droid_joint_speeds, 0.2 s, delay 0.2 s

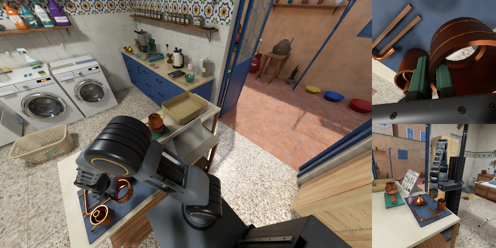R joints -44 31 113 0 36 69, 360 292 960, 0 0 -100, -42 -91 0, 10. Torso joints 584. Base. Camera 4 118 1613, 55 -42 -72, -61 -80 0

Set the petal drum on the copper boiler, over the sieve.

[0.34, -0.26, -0.12, 0.00, 0.40, -0.61, 1.00, 0.000, 0.000, 0.000, 0.00]
